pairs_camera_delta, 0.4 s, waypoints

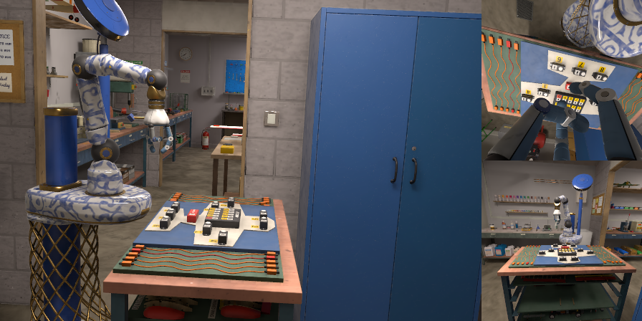R -308 -40 1709, -3 99 14, 33 -12 94, 33, tips 0 29 102, 19 12 146, -19 12 146. Base. Camera 555, 4 -99 -15

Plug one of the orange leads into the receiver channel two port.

position x=+90 y=+35 z=+107 rotation rx=-5.2 ry=-16.6 rz=-10.2 grip=-1 thumb thumb_x=+0 thumb_y=+0 thumb_z=+0 index index_x=+1 index_y=+0 index_z=+1 middle middle_x=-1 middle_y=+0 middle_z=+1 | base forward=+0 left=+0 turn_left=+0.0
